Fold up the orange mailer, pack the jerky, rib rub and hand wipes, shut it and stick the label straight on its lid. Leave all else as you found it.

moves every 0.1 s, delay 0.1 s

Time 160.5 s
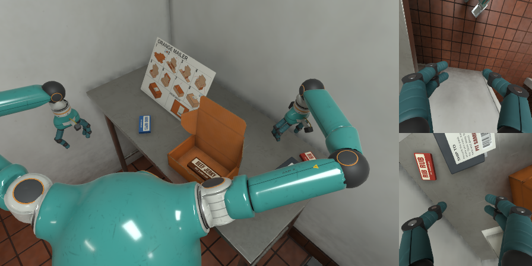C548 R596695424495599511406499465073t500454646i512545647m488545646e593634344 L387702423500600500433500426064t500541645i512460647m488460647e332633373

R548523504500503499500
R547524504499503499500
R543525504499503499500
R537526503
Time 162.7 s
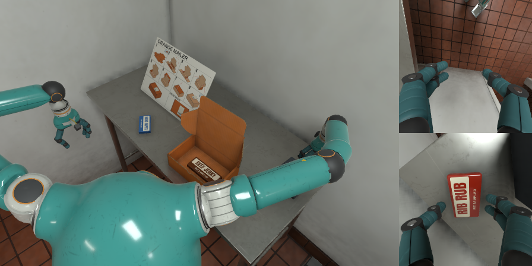C548 R629737427497599510404500471074t500454646i512545647m488545647e595657360 L387702423500600500433500426064t500541645i512460647m488460647e332633373

hold
hold
Rt500503499i500496500m500496500
Rt500511499i500488500m500488500
R500501500t500511500m500488500
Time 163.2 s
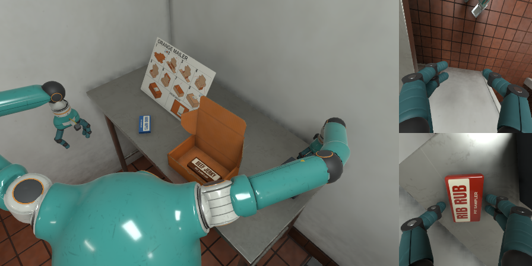C548 R629739427497599510404500471071t500455646i512544646m488543647e595657361 L386702423500600500433500426064t500541645i512460647m488460647e332633373

Rt500512500i500488500m500488500
Rt500512500i500488500m500489500
Rt500504499i500498500m500496499
Rt500513497i500491499m500489498 L500500501t500504500i500496500m500496500
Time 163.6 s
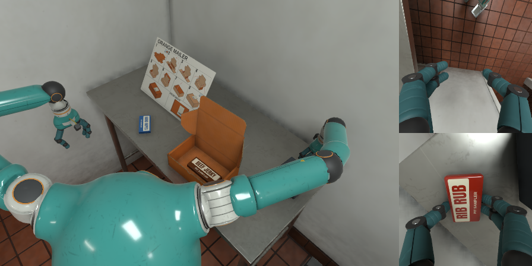C548 R629738427497599510404500471054t500464646i512535647m488535647e595657361 L386702423500600500433500426064t500541645i512460647m488460647e332633373

Rt500523493i500484496m500482495 L501504508t500507500i500493500m500493500
R500498500t500526492i500481496m500479495 L501509517
R501485500t500526492i500480495m500477494 L501514528
R501468501i500480496 L501517536
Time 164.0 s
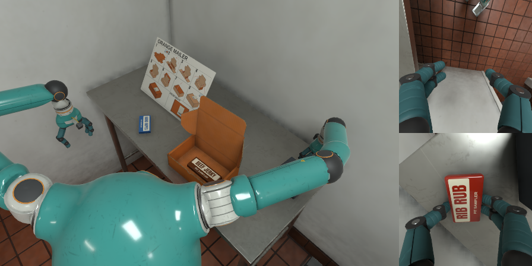C548 R629736427497599510404500471052t500466645i512535646m488534647e595656360 L387706430500600499433499426077t500547645i512453647m488454647e334635378

R501460501 L501520540
R499460501 L501521540501499500500
R498462501 L501521540e520511526
R494464500500499501500 L502520539
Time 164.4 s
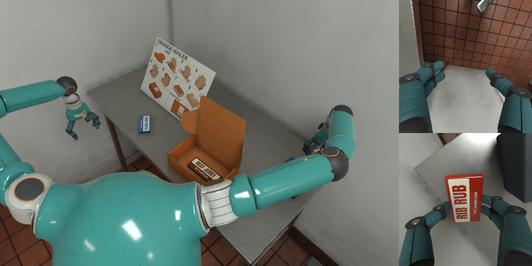C548 R629719428497599510404500471052t500465645i512535646m488534647e595649357 L387715448500600499434499425078t500548645i512453647m488453647e342640390

R480469500500495501500 L502515531
R465476500500492500500 L501511521
R455479500500490500500 L500505511
R451481499500489500500
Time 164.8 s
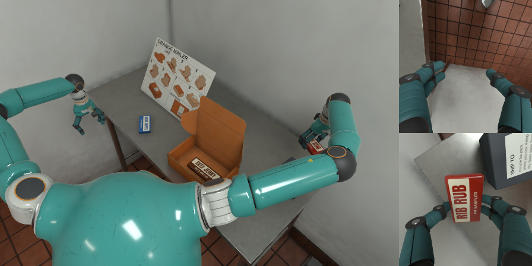C548 R615708428496599510408500461052t500465645i512535646m488534647e595641351 L388720458500600499434500425078t500548645i512453647m488453647e348644396

R450482499500489500500
R449482500500489501500
R450482500499489501500
R453483499499489501500
